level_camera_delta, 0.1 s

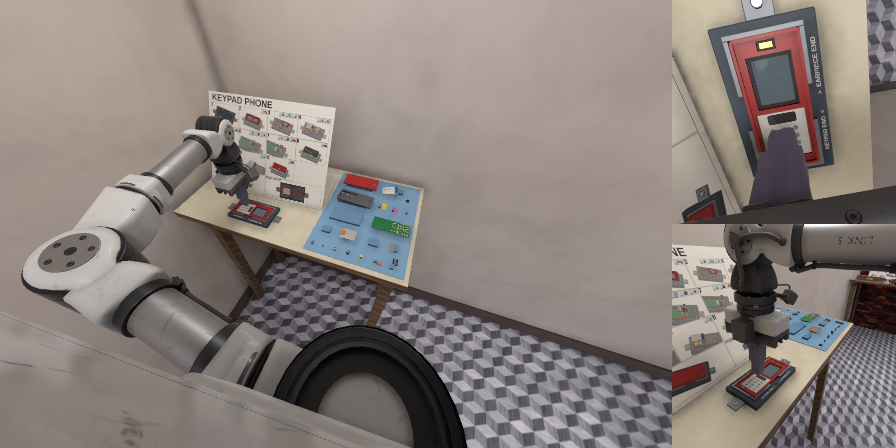R -282 485 500, 0 100 0, -31 0 -95, 0. Camera 532, 0 77 64, 100 0 0

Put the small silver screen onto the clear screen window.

R525489492500486500540
